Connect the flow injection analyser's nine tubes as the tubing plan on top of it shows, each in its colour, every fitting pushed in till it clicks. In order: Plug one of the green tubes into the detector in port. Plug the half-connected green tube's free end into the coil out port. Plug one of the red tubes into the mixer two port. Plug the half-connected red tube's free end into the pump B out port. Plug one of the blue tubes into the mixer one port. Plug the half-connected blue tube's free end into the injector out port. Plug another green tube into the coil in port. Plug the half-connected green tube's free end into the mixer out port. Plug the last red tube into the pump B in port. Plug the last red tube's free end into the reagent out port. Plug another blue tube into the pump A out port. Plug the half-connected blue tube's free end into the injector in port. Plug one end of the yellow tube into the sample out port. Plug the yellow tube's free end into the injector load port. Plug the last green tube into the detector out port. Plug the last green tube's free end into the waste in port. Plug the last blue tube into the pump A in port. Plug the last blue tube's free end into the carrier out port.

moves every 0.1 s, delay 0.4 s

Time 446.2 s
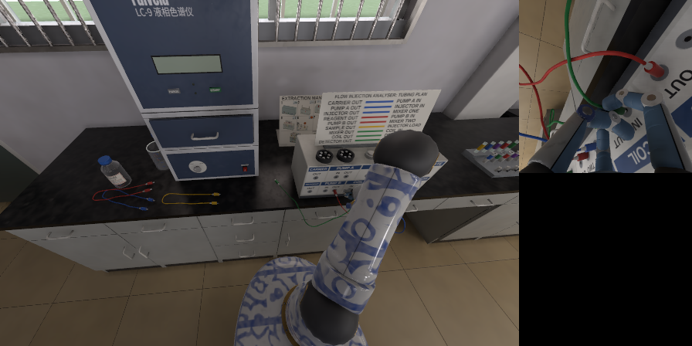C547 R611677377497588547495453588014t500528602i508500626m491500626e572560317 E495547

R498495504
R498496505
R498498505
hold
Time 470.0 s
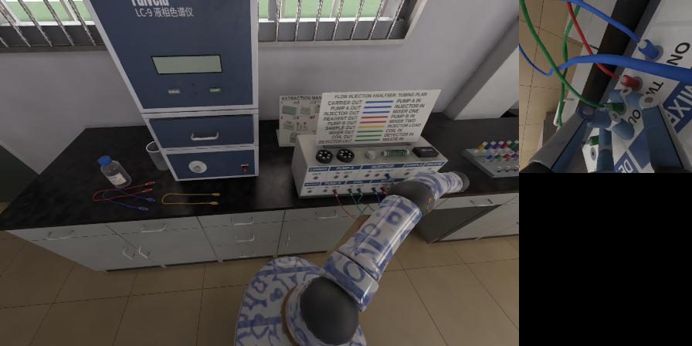C547 R661677384485587546502453588021t500528603i513508644m489506643e600600320 E495547

R500482495t500500501m497500499e495489501
R500480493m502498498
R500479491
R501479490m501499499
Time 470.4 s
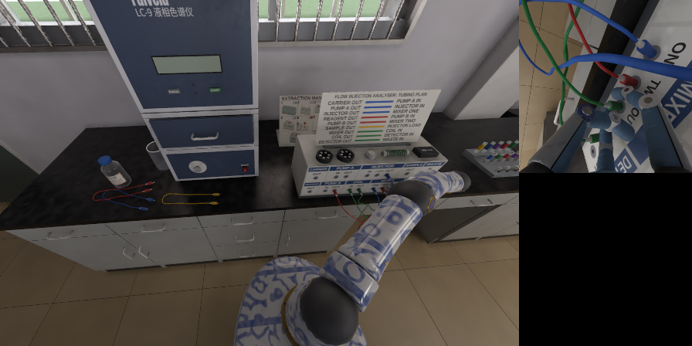C547 R661675383485587547502453588029t500529601i517509647m483511649e600599320 E495547

R500487493
hold
R500499500
hold
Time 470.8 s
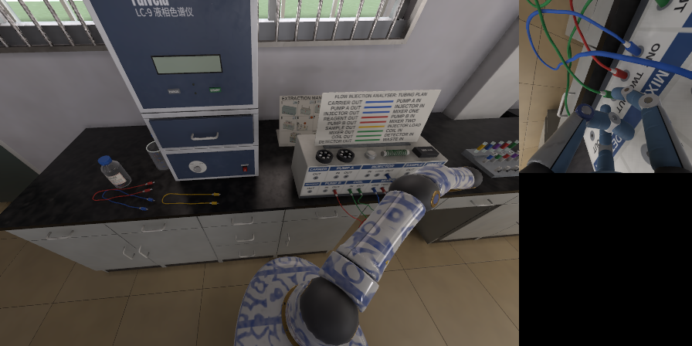C547 R661666380485587547502453588029t500529602i517509647m483510647e598594320 E495547

R500498499t500488515i486492486m514492486
R501487497500500498500t500467529i491495486m509495486
R502473493500499496500t500465525i499500489m501500489
R501461490500499494500t500471514i508505496m491505496
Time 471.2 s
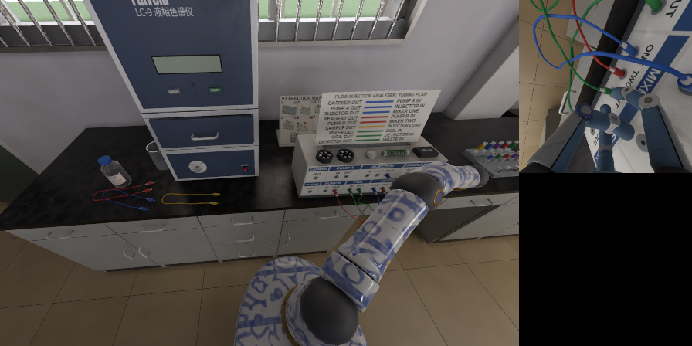C547 R662664379485587546502453588028t500529603i517509647m483509647e598591319 E495547

R499456489500499493500t500479510i506506498
R490458489500499494500t500487505
R480464490499499495500t500494501e469464499
R465471492497500496500
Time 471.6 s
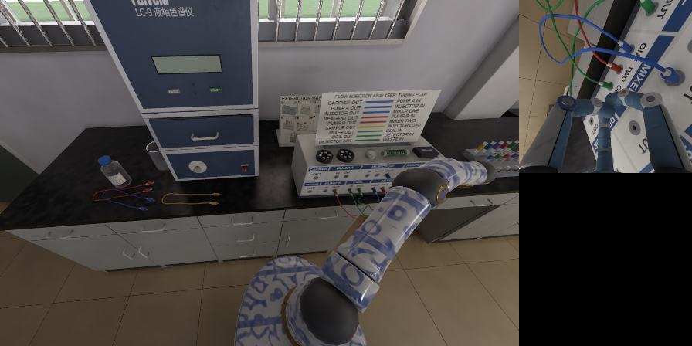C547 R662656377488588547500453588001t500500626i512504634m488505634e596587318 E495547

R450476494497501498500t500499499
R440481494496502500500
R435485494496503500500
R433487495495502500500e446466482
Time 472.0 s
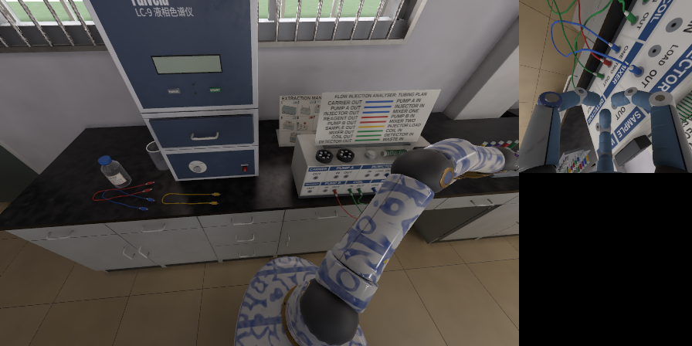C547 R657640372496588546494453588019t500483633i515509633m484509632e586571317 E495547

R432487495495502501500e450470477
R434488496496503501500e456474470
R433490497496504501500
R432495499496504501500
